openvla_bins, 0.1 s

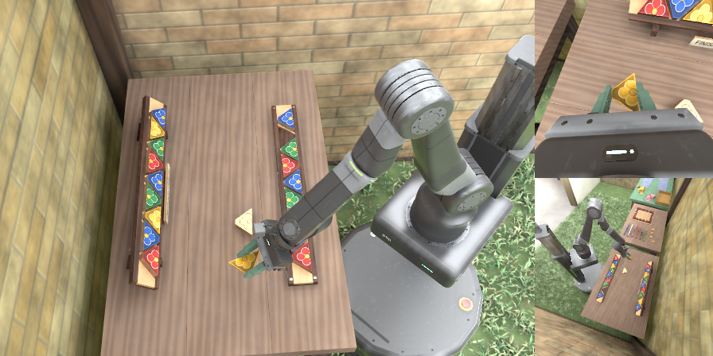R -50 206 1269, -65 54 53, -32 -83 46, 43. Base. Camera 1264, 0 -54 -84

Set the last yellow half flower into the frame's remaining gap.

132 112 137 129 125 115 77 128 128 128
